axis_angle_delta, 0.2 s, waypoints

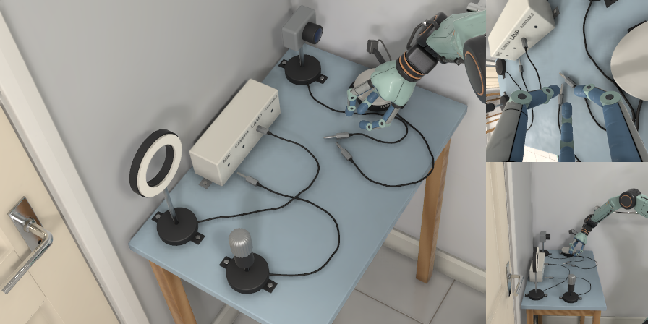R 422 -510 70, 59 20 -78, -74 -26 -62, 27, tips 0 -22 146, 18 11 146, -18 11 147. Base. Camera 193 566 1380, 26 -55 -79, -95 -28 -12

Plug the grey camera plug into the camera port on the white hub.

position: -0.5 -0.2 -0.6; rotation: -0.28 0.81 0.51 2.9; gripper: 2.7; thumb: 0.0 0.0 0.0; index: 0.0 0.0 0.0; middle: 0.0 0.0 0.0
base: 0.0 0.0 0.0
